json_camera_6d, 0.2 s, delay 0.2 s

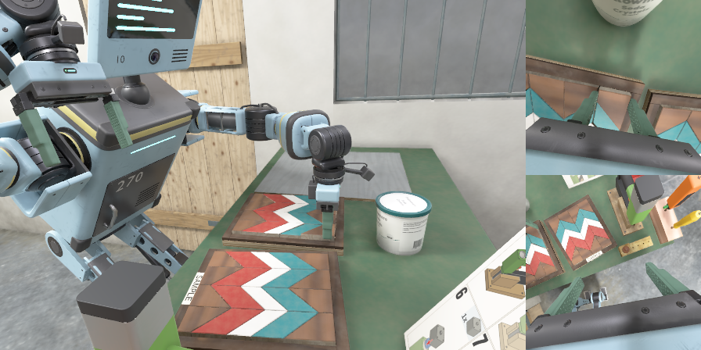R -253 -40 464, 33 93 14, -44 28 -85, 110. L 156 124 749, 6 93 36, -25 37 -90, 53. Base. Camera 444, -7 -93 -36
{"right": {"position": [-0.253, -0.040, 0.464], "rotation": [0.837, -0.222, -0.500, -0.436, 0.281, -0.855], "gripper": 0.110}, "left": {"position": [0.156, 0.124, 0.749], "rotation": [0.967, 0.033, -0.251, -0.246, 0.368, -0.897], "gripper": 0.053}, "base": [0.000, 0.000, 0.000]}

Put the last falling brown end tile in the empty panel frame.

{"right": {"position": [-0.253, -0.040, 0.464], "rotation": [0.837, -0.222, -0.500, -0.436, 0.282, -0.855], "gripper": 0.110}, "left": {"position": [0.155, 0.124, 0.749], "rotation": [0.967, 0.032, -0.251, -0.245, 0.371, -0.896], "gripper": 0.068}, "base": [0.000, 0.000, 0.000]}
